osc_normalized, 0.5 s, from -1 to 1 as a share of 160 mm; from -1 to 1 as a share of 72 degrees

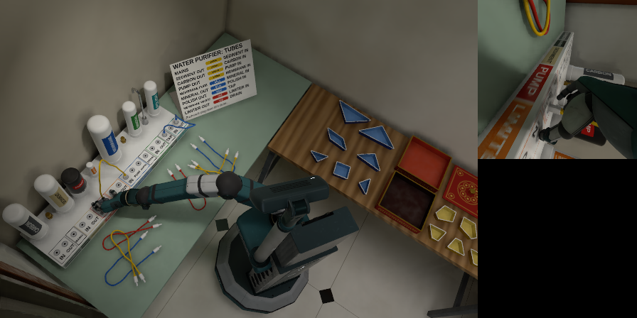R 404 704 63, 74 33 -58, -37 93 6, 48, tips 14 4 125, 16 91 125, 6 44 74. Base. Camera -260 534 1580, 38 -26 -89, -37 -92 11

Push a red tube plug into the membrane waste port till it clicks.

[-0.129, -0.059, 0.110, 0.001, 0.002, 0.017, -0.03, 0.000, -0.001, 0.001, 0.000, 0.000, 0.000, 0.000, 0.000, 0.000, 0.000, 0.000, 0.000]
